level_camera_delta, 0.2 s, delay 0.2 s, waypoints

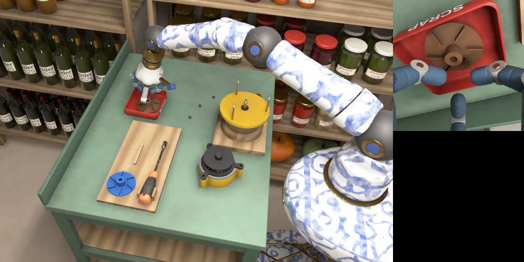R -150 816 923, -21 97 14, -89 -13 -43, 29, tips 0 -23 133, 19 11 133, -20 11 133. Base. Camera 879, 2 73 68, 100 -3 0

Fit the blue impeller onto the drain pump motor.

R484494373494500491507t500497500i503502500m497502500 B500500500
